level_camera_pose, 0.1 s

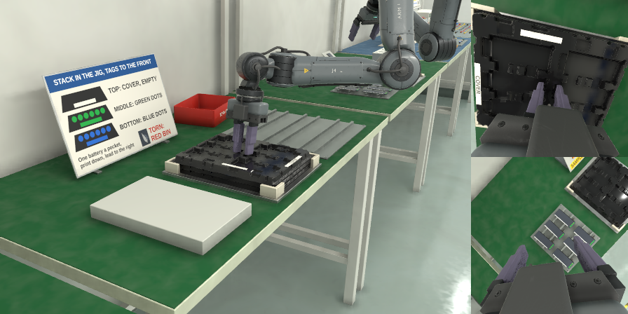R 523 254 2070, -16 88 45, 93 -2 37, 94. L 23 429 1190, -10 98 -16, -86 0 51, 24. Base. Camera 481, 0 36 93, 100 -1 0
R631563768484588545593498537094 L506607547490598484414500551024 B500500500

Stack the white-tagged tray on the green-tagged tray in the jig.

L506605548490598484414500551030
